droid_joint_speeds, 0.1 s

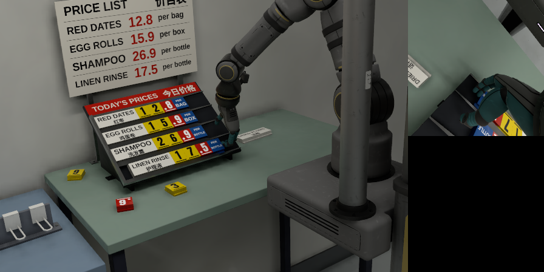R joints 7 19 28 117 -24 35 -142, 474 104 81, 78 0 -63, -63 0 -78, 50, tips 13 8 104, 18 70 105, 4 70 105. Torso joints 512. Base. Camera -681 858 574, 81 -48 -34, -54 -84 -7

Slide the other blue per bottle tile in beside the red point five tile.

[-0.18, 0.07, 0.01, -0.10, -0.08, 0.07, 0.21, 0.39, 0.000, 0.000, 0.000, 0.000, 0.000, 0.000, 0.000, 0.000, 0.000, 0.000, 0.000, 0.000, 0.00]
